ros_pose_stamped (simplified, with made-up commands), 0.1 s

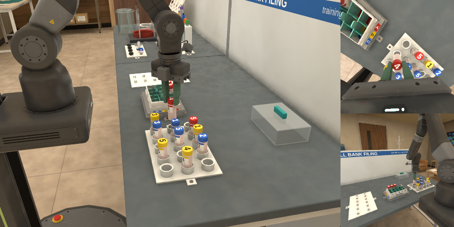R 428 -64 122, 0 0 -100, 71 -70 0, 26. Base. Camera 288 -889 502, 14 88 -46, 98 -18 -3
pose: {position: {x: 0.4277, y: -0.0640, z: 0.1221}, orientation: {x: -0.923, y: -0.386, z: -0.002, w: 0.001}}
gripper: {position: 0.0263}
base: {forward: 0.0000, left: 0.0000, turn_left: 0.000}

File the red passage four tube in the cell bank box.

pose: {position: {x: 0.4296, y: -0.0486, z: 0.1656}, orientation: {x: -0.923, y: -0.386, z: -0.001, w: 0.001}}
gripper: {position: 0.0213}
base: {forward: 0.0000, left: -0.0001, turn_left: 0.000}
